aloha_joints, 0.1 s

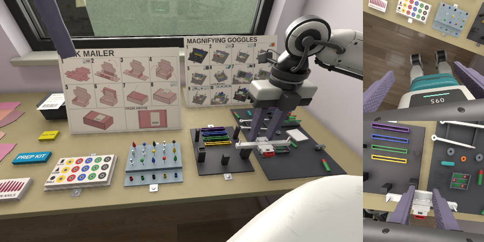R joints 72 98 -55 128 -77 102 -119, 284 -410 89, -1 0 -100, -48 -87 0, 37. L joints 156 11 -105 76 -27 107 -114, 304 27 386, 0 0 -100, 0 -100 0, 128. Torso joints 221. Base. Head -33 40. Camera 141 -47 416, 64 -42 -64, -55 -84 0
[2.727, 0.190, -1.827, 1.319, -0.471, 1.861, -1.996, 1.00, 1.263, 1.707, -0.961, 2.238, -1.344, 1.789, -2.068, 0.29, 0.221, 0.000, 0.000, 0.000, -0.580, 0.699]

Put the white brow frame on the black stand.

[2.726, 0.191, -1.828, 1.319, -0.470, 1.860, -1.996, 1.00, 1.258, 1.512, -0.924, 2.218, -1.379, 1.845, -1.914, 0.00, 0.221, 0.000, 0.000, 0.000, -0.579, 0.698]
